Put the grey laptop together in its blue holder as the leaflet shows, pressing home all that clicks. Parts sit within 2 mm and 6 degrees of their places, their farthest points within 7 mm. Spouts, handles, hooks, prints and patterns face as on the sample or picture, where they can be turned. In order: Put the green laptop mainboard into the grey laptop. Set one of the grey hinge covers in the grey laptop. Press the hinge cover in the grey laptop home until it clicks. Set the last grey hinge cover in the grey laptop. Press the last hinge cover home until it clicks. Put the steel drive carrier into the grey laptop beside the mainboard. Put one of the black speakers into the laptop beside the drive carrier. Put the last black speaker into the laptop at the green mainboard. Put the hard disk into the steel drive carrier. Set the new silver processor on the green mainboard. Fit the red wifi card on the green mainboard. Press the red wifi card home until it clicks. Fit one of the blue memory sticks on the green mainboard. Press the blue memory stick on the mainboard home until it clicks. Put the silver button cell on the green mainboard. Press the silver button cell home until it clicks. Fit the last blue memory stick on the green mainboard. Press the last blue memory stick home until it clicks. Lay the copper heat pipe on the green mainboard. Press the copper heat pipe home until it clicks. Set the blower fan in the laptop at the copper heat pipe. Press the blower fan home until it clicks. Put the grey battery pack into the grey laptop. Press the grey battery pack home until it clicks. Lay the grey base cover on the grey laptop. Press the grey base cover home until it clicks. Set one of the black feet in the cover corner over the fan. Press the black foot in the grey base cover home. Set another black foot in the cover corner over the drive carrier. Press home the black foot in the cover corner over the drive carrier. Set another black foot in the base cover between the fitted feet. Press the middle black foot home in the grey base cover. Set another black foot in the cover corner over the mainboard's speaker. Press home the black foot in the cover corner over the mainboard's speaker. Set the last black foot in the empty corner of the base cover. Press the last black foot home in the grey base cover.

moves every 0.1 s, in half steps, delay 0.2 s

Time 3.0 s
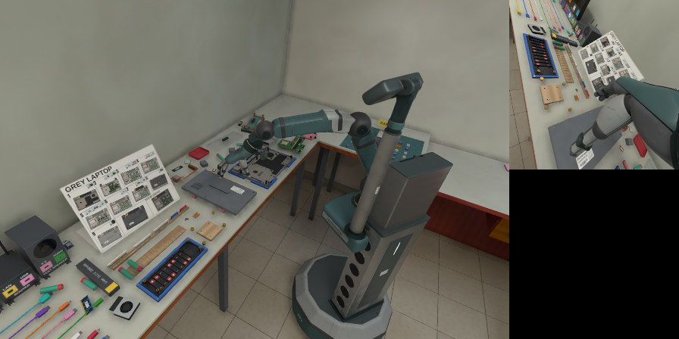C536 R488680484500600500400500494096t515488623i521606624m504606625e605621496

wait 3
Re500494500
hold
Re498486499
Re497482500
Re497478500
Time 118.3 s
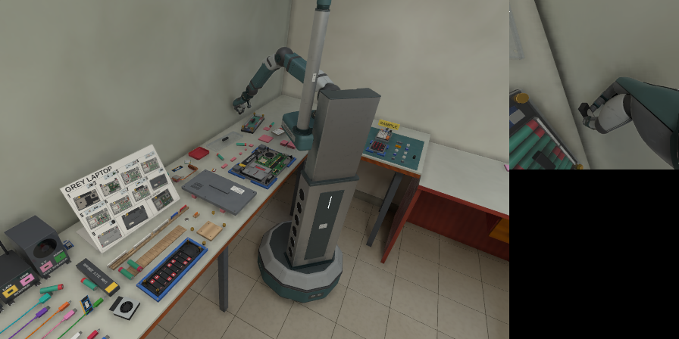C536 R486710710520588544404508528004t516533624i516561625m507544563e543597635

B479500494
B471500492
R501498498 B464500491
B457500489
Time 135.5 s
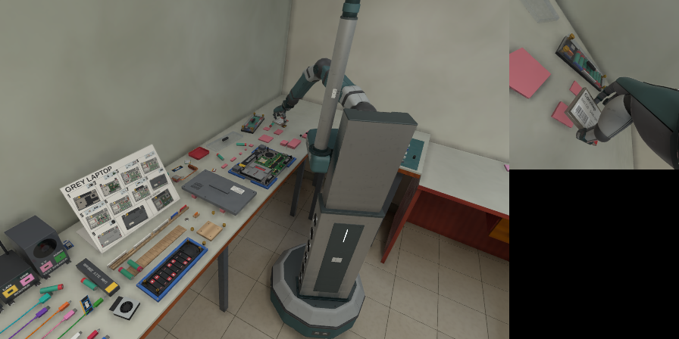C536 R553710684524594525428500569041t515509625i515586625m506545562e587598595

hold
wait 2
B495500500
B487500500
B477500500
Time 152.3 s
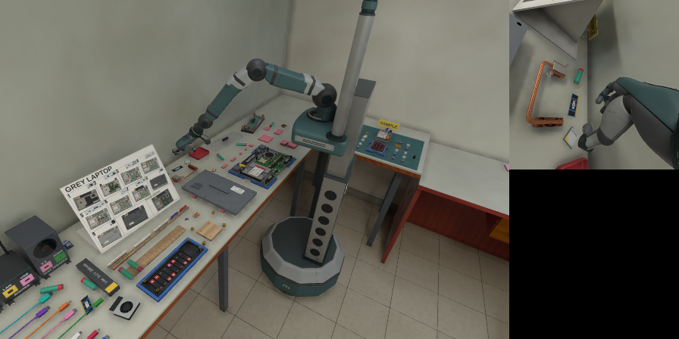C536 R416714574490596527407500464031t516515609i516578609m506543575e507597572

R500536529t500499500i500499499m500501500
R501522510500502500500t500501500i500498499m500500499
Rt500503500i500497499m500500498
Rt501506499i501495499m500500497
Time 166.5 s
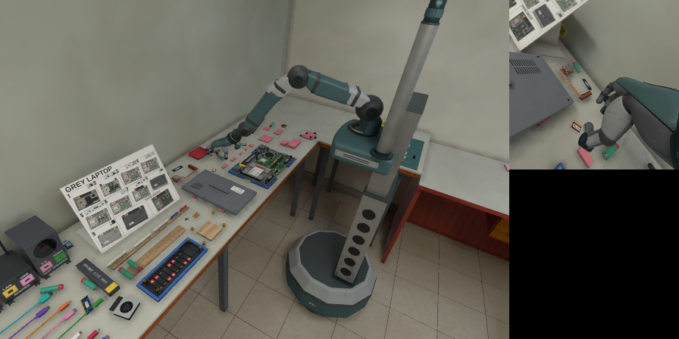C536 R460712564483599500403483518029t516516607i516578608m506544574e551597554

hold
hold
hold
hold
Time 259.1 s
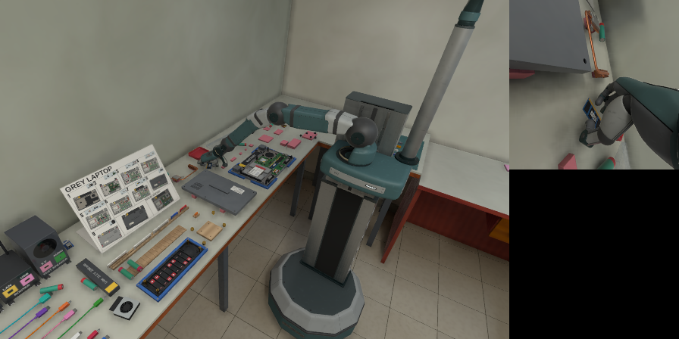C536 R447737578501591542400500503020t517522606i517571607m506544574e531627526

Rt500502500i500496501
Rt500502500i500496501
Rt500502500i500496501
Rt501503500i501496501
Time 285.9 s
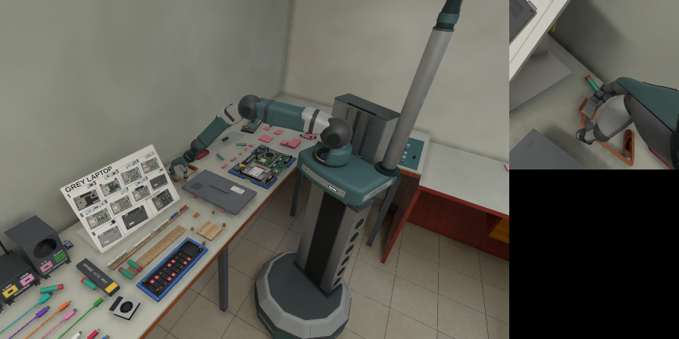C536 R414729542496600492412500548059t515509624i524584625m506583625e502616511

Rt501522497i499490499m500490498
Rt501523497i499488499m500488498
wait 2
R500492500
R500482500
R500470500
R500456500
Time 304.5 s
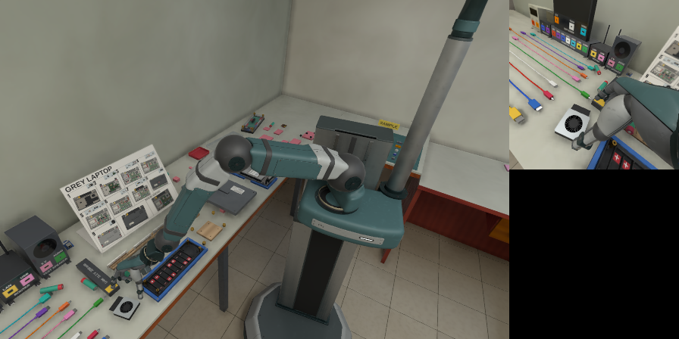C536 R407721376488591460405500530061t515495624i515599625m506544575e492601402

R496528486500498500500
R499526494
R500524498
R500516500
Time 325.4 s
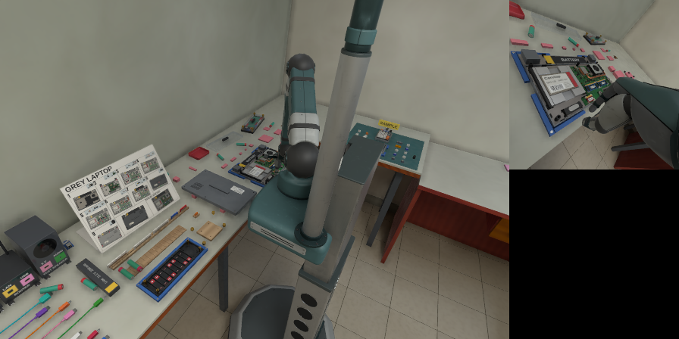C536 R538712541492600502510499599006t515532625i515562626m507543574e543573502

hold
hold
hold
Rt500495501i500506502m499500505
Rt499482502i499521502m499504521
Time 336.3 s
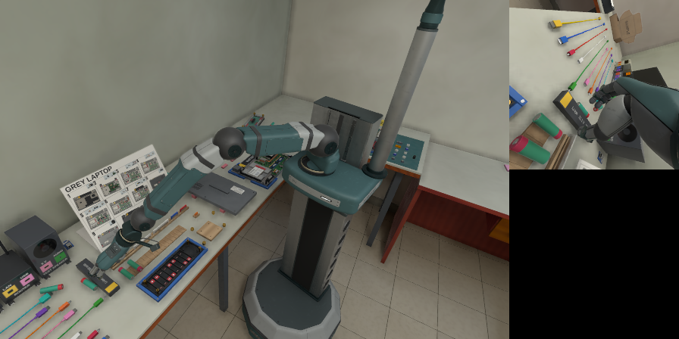C536 R387714392461588527443500418051t515514624i524580625m506580625e487611432

R497504495501498502500
hold
R500500500
R500504500
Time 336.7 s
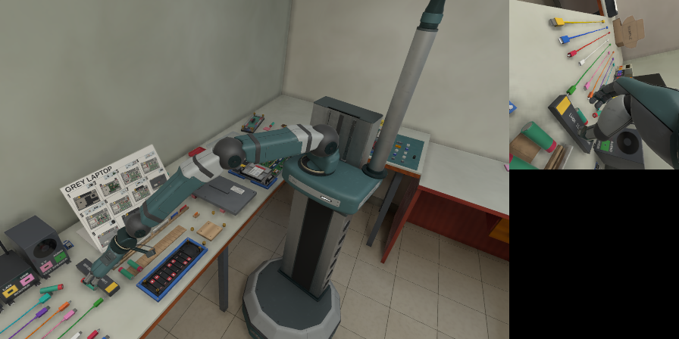C536 R385716389459587527446500416051t515514624i524580625m506580625e486619431

R500522500
R500540500
R500546500
R500540500
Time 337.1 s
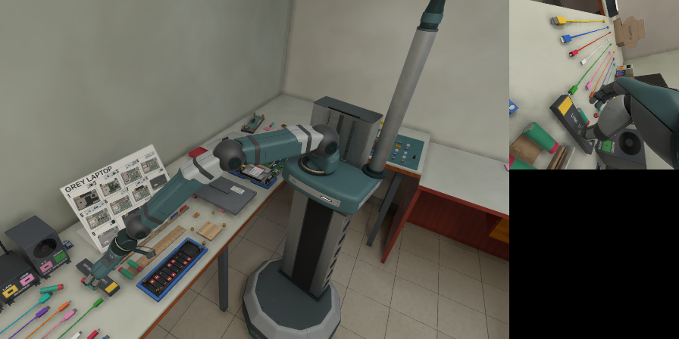C536 R385719389459587527446500416051t515514624i524580625m506580625e486621431

R500532500
R500528500
R500526500
R500524500
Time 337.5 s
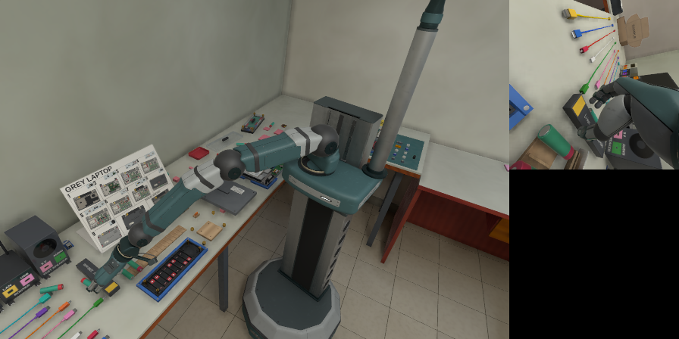C536 R385727389459587527446500416051t515514624i524580625m506580625e487630431

R500514500
hold
hold
hold
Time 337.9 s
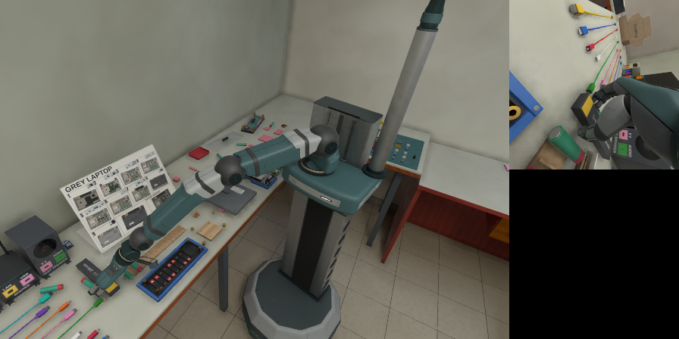C536 R385731389459587527446500416051t515514624i524580625m506580625e487635431

hold
Rt500505500i500495500m500495500
hold
Rt500505500i500495500m500495500
Rt500504500i500495500m500495500
Rt500504500i500495500m500495500
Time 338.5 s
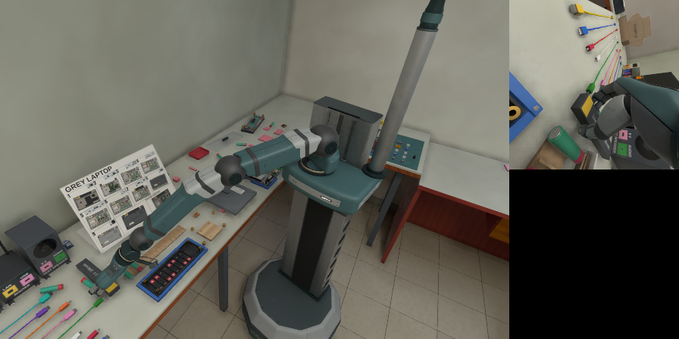C536 R385731389458587527446500416043t515517624i524576625m506576625e487635431

Rt500504500i500495500m500495500
Rt500501500i500499500m500499500
Rt500507499i500498499m500497499
Rt501513498i499495499m500495498
Rt501516496i499493498m500493497
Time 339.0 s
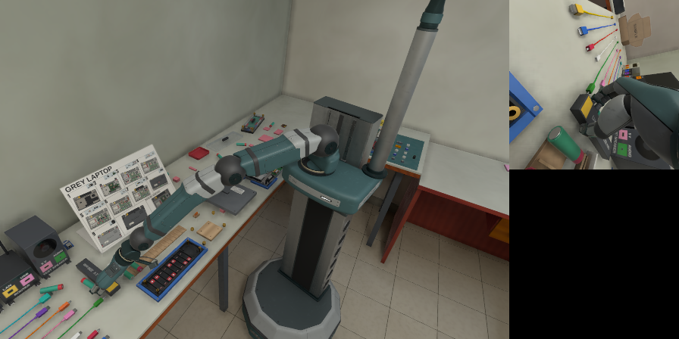C536 R385731389458587527446500416036t515520624i524571625m506572625e487635431

Rt501515497
Rt501516497i499491499m500491498
Ri499491499
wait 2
R502494499501500497500
R505488497
R512488493500500496500
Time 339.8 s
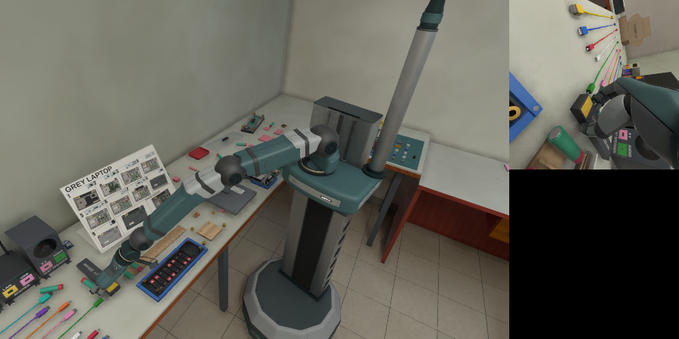C536 R385731389459587527446500416035t515520624i523570626m507571626e487635431

R521494488498500497500
R528496484496500498500
R531496482496500498500
R533498481496500498500
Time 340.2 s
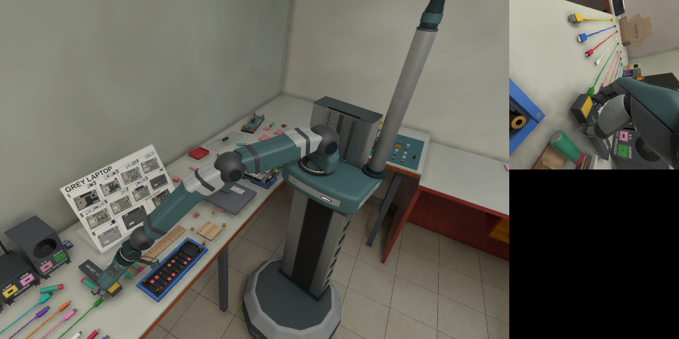C536 R388730387461588527446501416035t515520624i523571626m507571626e487631430

R529502483
R521506488496500500500
R515510494497500502500
R507506496
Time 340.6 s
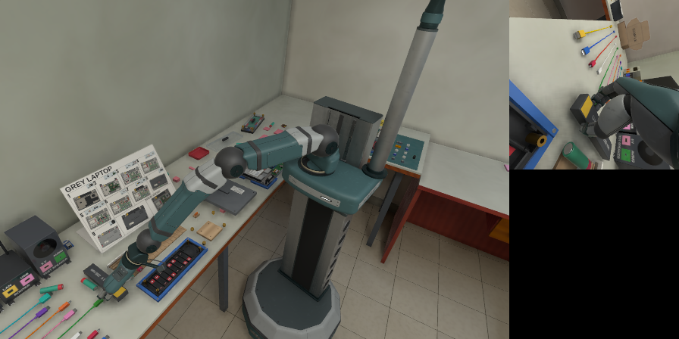C536 R394730384462589524446499416035t515521624i523571626m507571626e488625427

hold
hold
hold
R500500500498500501500t501509499i500496499m500496499
Rt501500500i500500501m500499500
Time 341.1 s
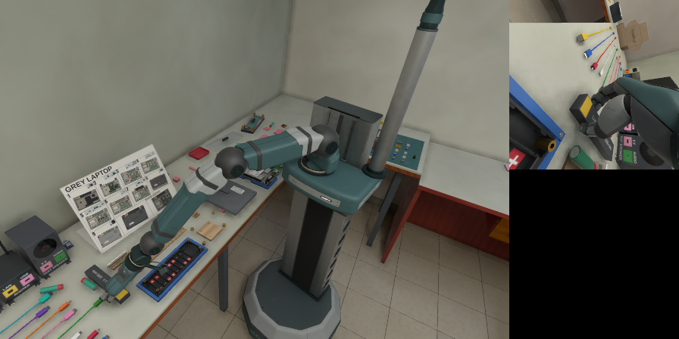C536 R396731383461589523446498416035t515521624i523571626m507571626e488625427

R501500502500500500500t500498500i500502500m500502500
Rt500496500i500504500m500504500
R500500500t500493499i500509499m500509499
hold
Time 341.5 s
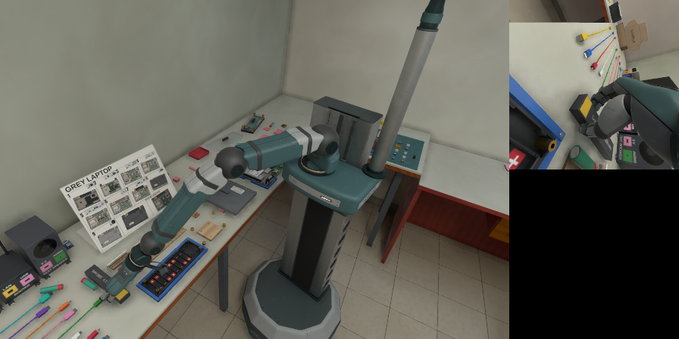C536 R396731383460589523446497416039t515518625i524572626m507572626e488625427

Rt500498500i500504500m500504500
Ri500501500
hold
Rm499500500
hold
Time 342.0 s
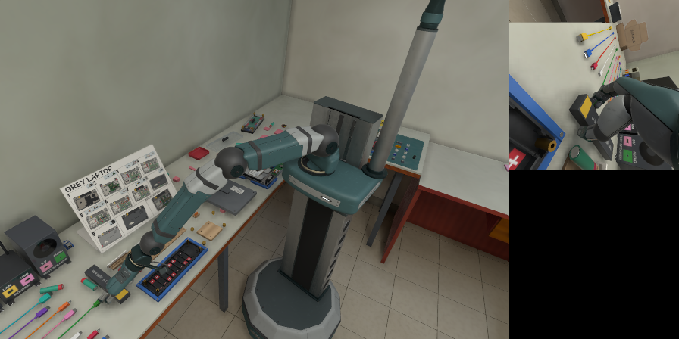C536 R396731383460589523446497416051t515514624i524580626m507580626e488625427

hold
R497488502
R490478506501500502500
R475482517504500502500
R462494527507498503500
R457502530508498505500
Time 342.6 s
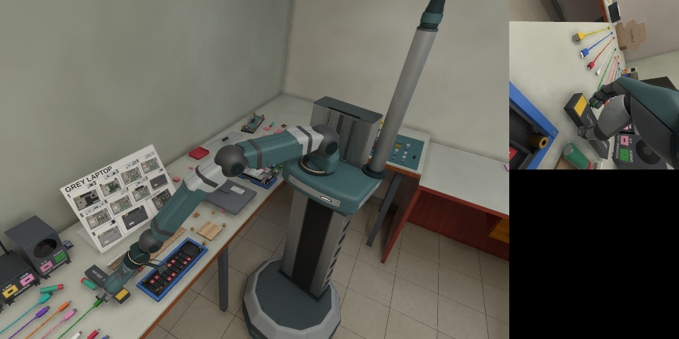C536 R394728384460588523446498416051t515514624i524580626m506580626e488623427

R461504525506498506500
R477514516
R491520508
R498516504
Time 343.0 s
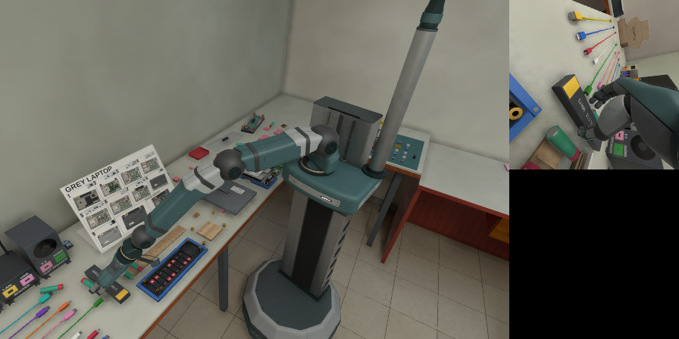C536 R386729389457586527447500415051t515514624i524580626m506580626e487629430

R498506501500500500500
hold
hold
Rt500505500i500495500m500495500
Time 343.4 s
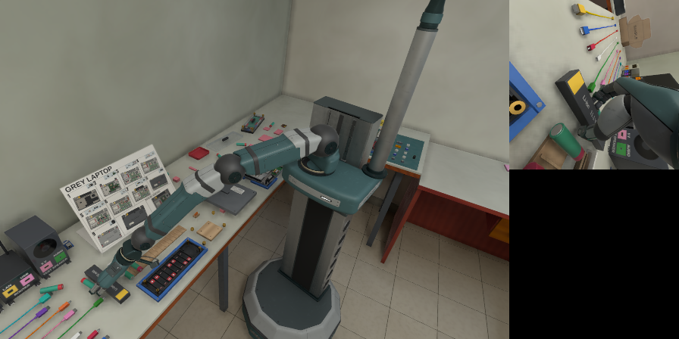C536 R385731390457586527447500415051t515514624i524580626m506580626e487634431

hold
Rt500505500i500495500m500495500
Rt500504500i500494500m500495500
Rt500504500i500494500m500495500
Rt500504500i500494500m500494500
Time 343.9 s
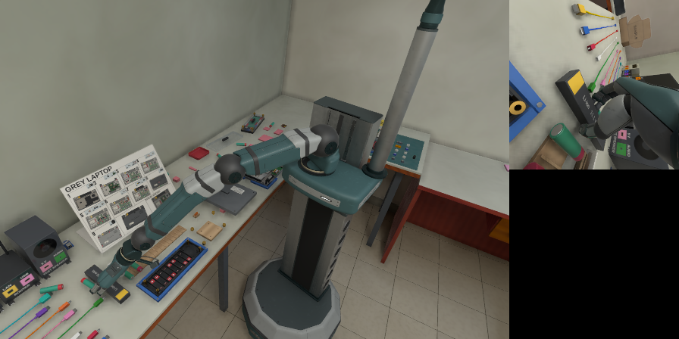C536 R385731390457586527447500415042t515518625i524575626m506575626e487634431

Rt500503499i500498499m500498499
Rt501511498i499495499m500496498
Rt501519496i499492498m500493497
Rt501521495i499491498m500492497
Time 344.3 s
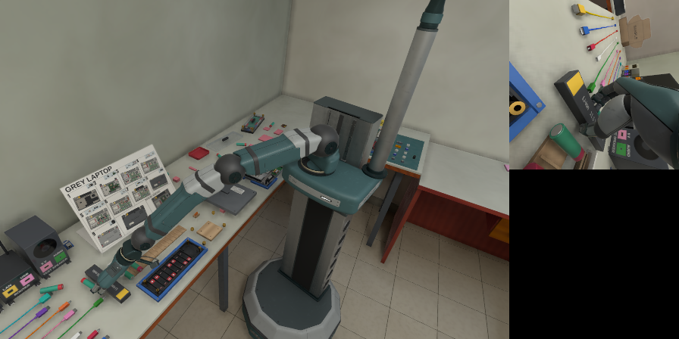C536 R385731390457586527447500415037t515520624i524571625m506571625e487634431

Rt501521495i499489497m500490497
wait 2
R500490500
R500480500
R500464500
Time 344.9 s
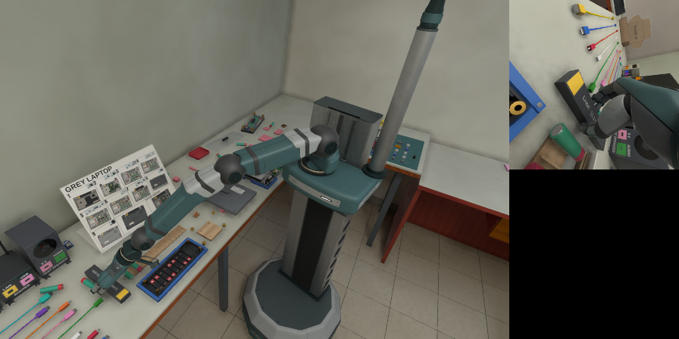C536 R385731390457586527447500415035t515521624i524571625m507571625e487634431

R500448500
R500424500
R500408500
R500418500
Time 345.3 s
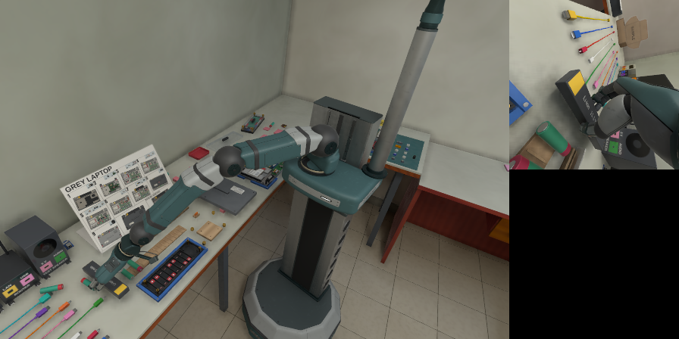C536 R385723390457586527447500415035t515521624i524571625m507571625e486626431

R501442502
R499470503
hold
R500498500
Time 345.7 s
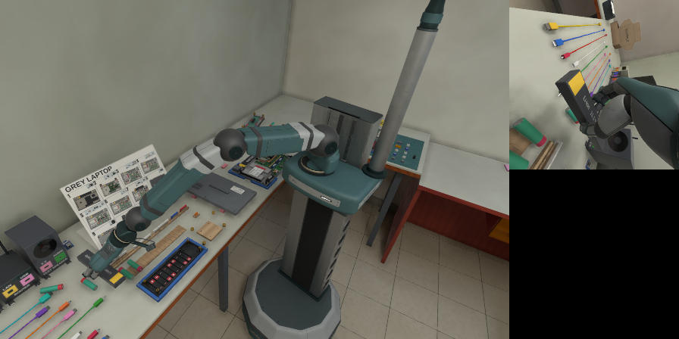C536 R385708390457586527447500415035t515521624i524571625m507571625e487611431

hold
R502498503
R514498524500502500500
R529498545500504500500
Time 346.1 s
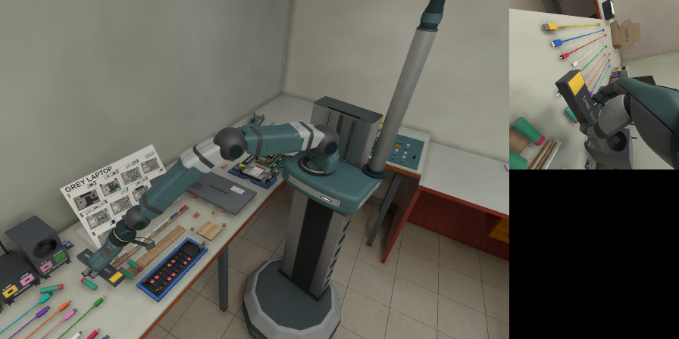C536 R385708390457586527447500415035t515521624i524571625m507571625e487610431

R547498567500506500500
R559498584500508500500
R562498593500510500500
R562498593502510499500t502521495i499490498
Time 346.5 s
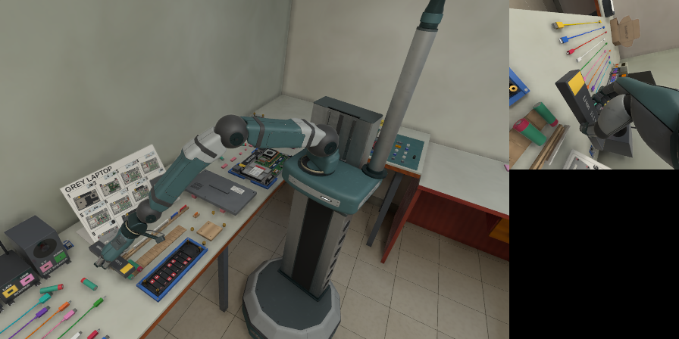C536 R393708400458586529444500417035t515521624i524571625m507571625e488602434

R561500594502512499500
R562500596502512499500
R562500596502512499500
R560498597502514499500
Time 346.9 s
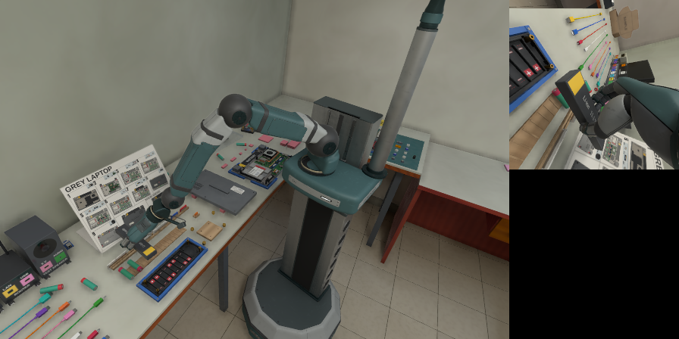C536 R406707420460586532437500422035t516521624i524571625m507571625e490589441

R555498597502516499500
R554498598502516499500
R551500602502518499500
R548500604502518499500
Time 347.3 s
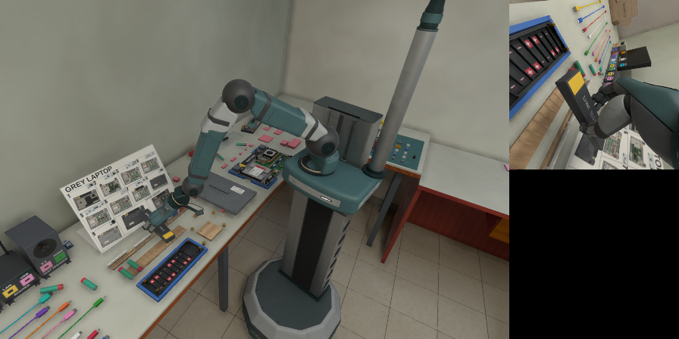C536 R419707440463586536430500429035t516521624i524571625m507571625e492581450

R543500604502520499500
R540500606502522499500
R537498609500522500500
R532498609502522499500
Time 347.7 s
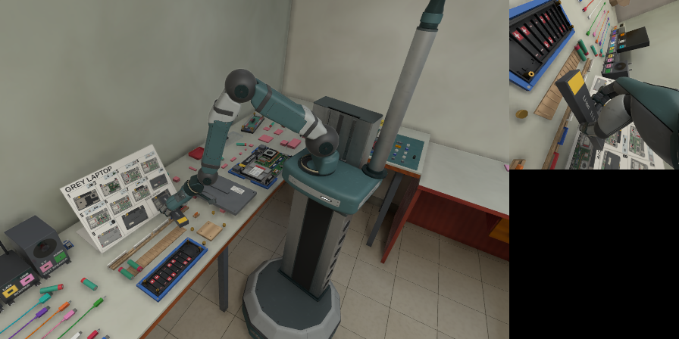C536 R429708461469586541421501439035t516521624i524571625m507571625e493576460

R530498610502524499500
R526500610502524499500
R520500609503524501500
R518498601502522499500
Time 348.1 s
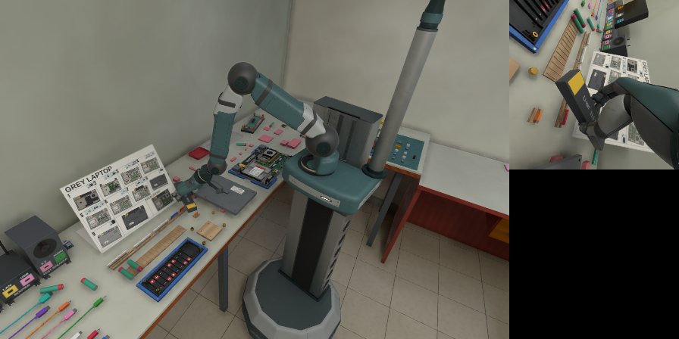C536 R436707483477586546412501453035t516521624i524571625m507571625e494575471

R514498582502518499500
R510498559502512499500
R505498532
R503498512501502502500
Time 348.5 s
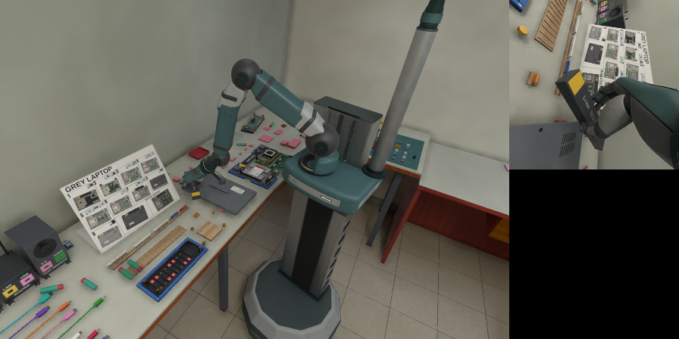C536 R440707502484585549406502466035t516521624i524571625m507571625e496575482

hold
hold
hold
hold
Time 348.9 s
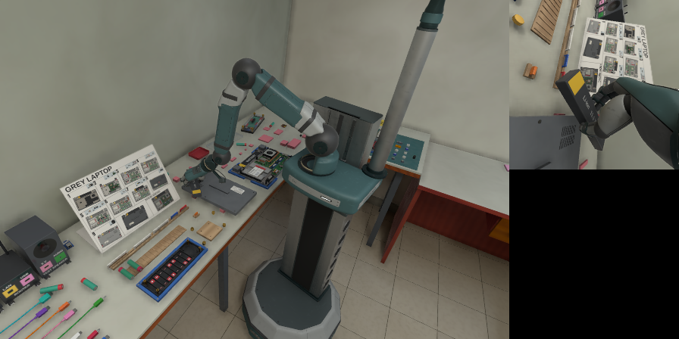C536 R440707505484585550405501468035t516521624i524571625m507571625e497575485

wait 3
B500500497
B501500490
B502500480
R501498502 B502500469
B503500458
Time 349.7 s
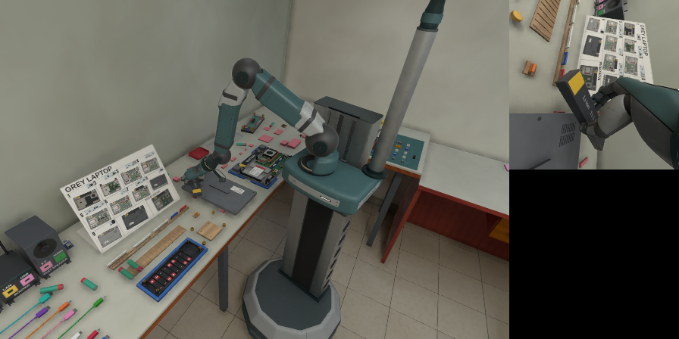C536 R440707507485585550405501469035t516521624i524571625m507571625e497575485

B504500449
B504500441
R500500500 B505500434
B505500428
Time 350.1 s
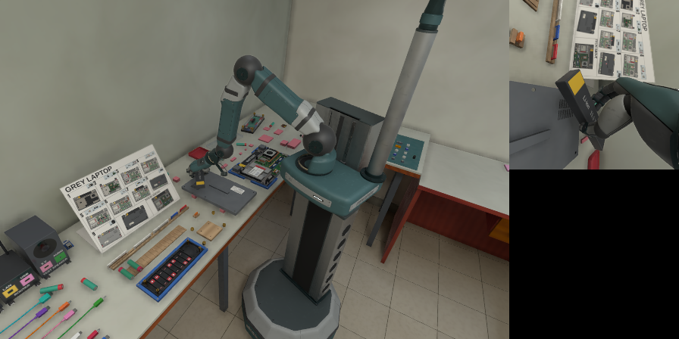C536 R445707523492585552402501482035t516521624i524571625m507571625e498575493

R501498501500500500500 B506500423
B506500420
R502498501 B506500418
B506499419
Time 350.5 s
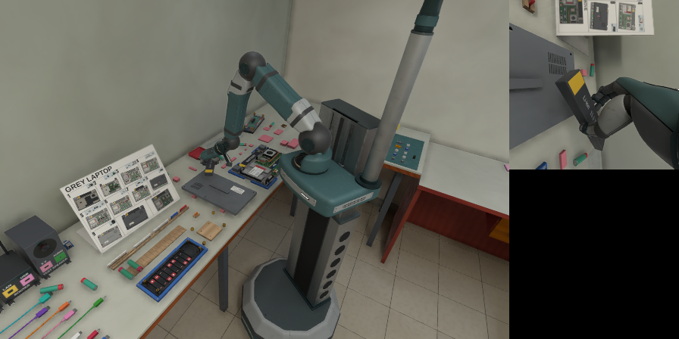C536 R456707549503585553400501503035t516521624i524571625m507571625e501575508

B506499420
B506500423
B505500427
B505500432
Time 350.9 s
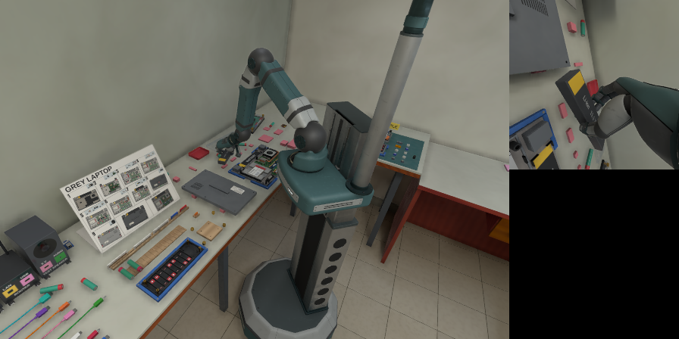C536 R475707573515585550404501527035t516521624i524571625m507571625e509575522

B505500439
B504500447
R498498499 B503500457
B503500466
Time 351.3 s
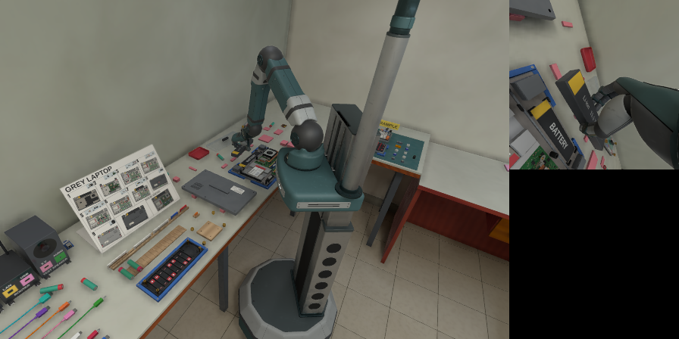C536 R494707589525585546411501545035t516521624i524571625m507571625e518575533

B502500477
R498500498 B501500488
hold
hold
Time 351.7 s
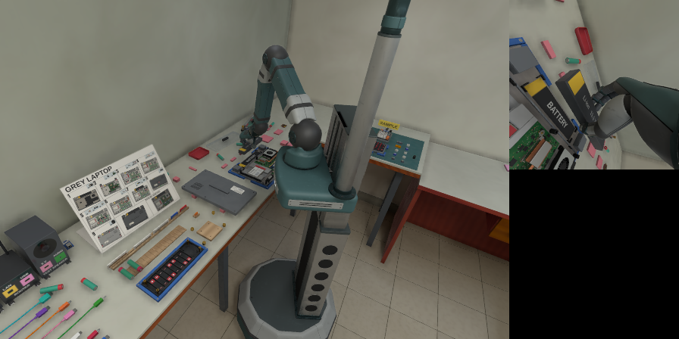C536 R504707595529585544415501553035t516521624i524571625m507571625e524575538

R500498500
hold
hold
hold
R500516498
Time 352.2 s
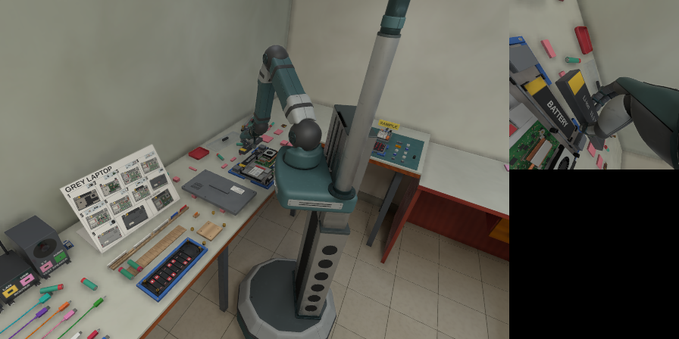C536 R504707595529585544415501553035t516521624i524571625m507571625e524575538

R498536498500498498500t503521495
R498554500
R498560500
R500552498
R500536500
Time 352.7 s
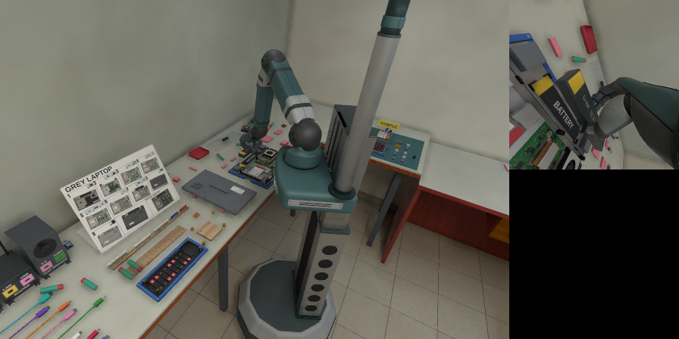C536 R504714595529585544415502552035t517521624i524571625m507571625e522581542

R500518500
hold
hold
Rt500521495
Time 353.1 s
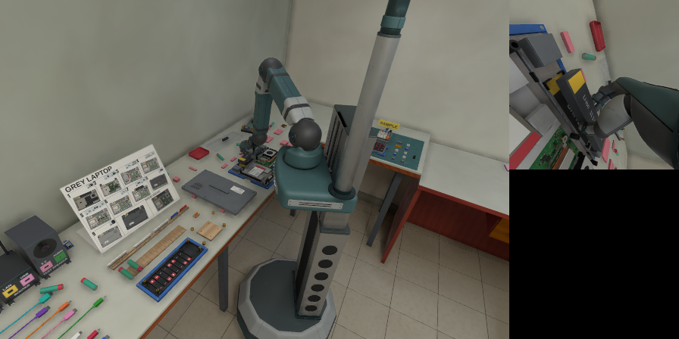C536 R504723595529585544415502552035t517521624i524571625m507571625e521589545

R500500498
R500508498498498498500
R500516500499496496500
R500518500499496496500
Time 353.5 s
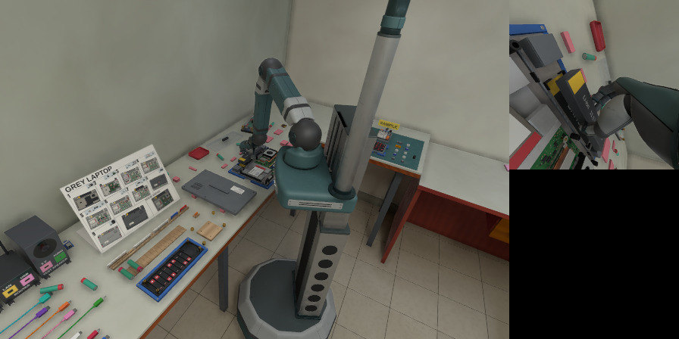C536 R504723595529585544415502552035t517521624i524571625m507571625e521589545

R500514500
R500512500
R502512500
R502508500
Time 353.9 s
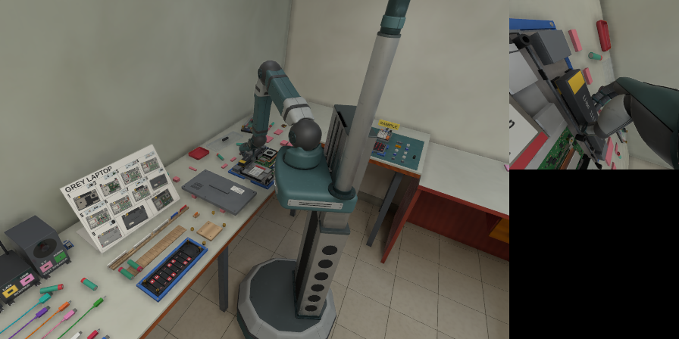C536 R504727595530585544414505550035t517521624i524571625m507571625e520592546

hold
R500504498
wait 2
R502502500
hold
R502502502
R502500502500500500500
R500500500
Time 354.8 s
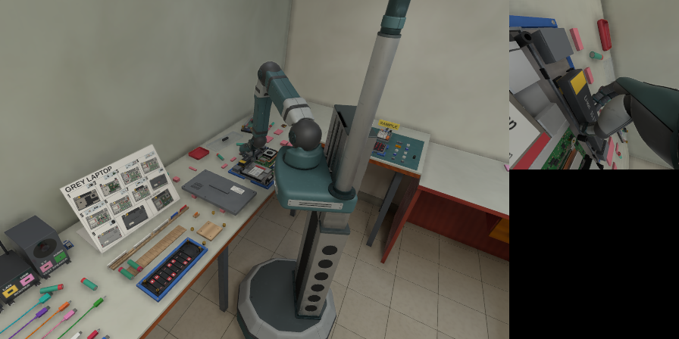C536 R504728595530584544414504551035t516521624i524571625m506571625e520593547

R499502496
hold
R499500496
R498502498
R498502500
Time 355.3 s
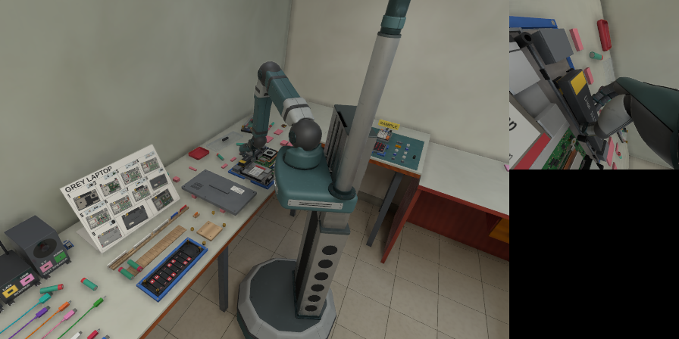C536 R504728595530585544414504551035t516521624i524571625m506571625e520593547

R498502502
hold
R502502500
R505502497
R505502497
